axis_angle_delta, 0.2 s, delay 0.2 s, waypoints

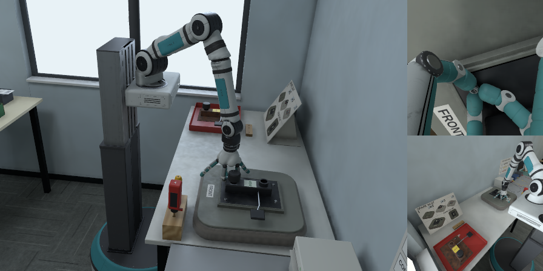R 442 -249 85, 0 0 -100, 28 -96 0, 8, tips 0 -12 132, 105 -34 136, 7 9 132, -8 10 132, -106 -34 135. Base. Camera 393 -1548 948, -4 89 -45, 100 8 5

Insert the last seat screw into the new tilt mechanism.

position: -0.1 0.0 0.0; rotation: -0.96 0.27 -0.04 0.6; gripper: 0.6; thumb: 0.0 0.0 0.0; index: 0.2 0.0 0.0; middle: 0.0 0.0 0.0; ring: 0.1 0.0 0.0; little: 0.0 0.0 0.0
base: 0.0 0.0 0.0
